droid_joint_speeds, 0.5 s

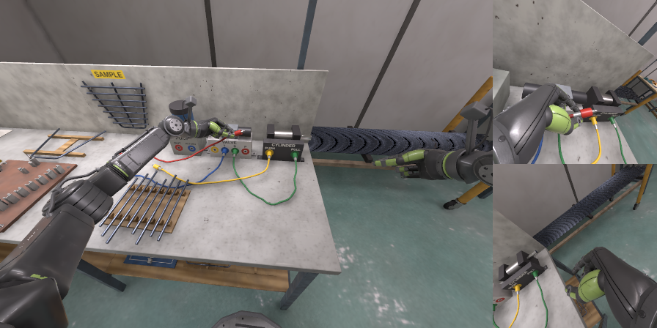R joints 39 78 -31 114 70 -57 103, 518 -333 207, 39 70 -59, 67 -66 -34, 14, tips 15 26 125, 15 67 125, 6 43 74, -10 40 66, -21 39 59. L joints 63 34 -54 66 96 -40 38, 679 121 162, 4 -88 -47, -99 -9 8, 0, tips 15 -36 124, 16 -58 126, 6 -45 64, -10 -43 57, -22 -42 52. Torso joints 428. Base. Camera 106 7 552, 72 7 -69, 10 -99 0

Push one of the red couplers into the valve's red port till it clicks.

[0.00, 0.00, 0.00, 0.00, 0.00, 0.00, 0.00, 0.85, 0.000, 0.000, 0.000, 0.000, 0.000, 0.000, 0.000, 0.000, 0.000, 0.000, 0.000, 0.000, 0.000, 0.000, 0.000, 0.02, -0.27, -0.29, 0.43, -1.80, -0.09, 2.12, 1.00, -0.002, 0.011, 0.006, -0.002, -0.011, 0.005, 0.000, 0.000, 0.002, 0.000, 0.000, 0.002, 0.001, 0.002, 0.001, 0.000, 0.000, 0.000, 0.000]
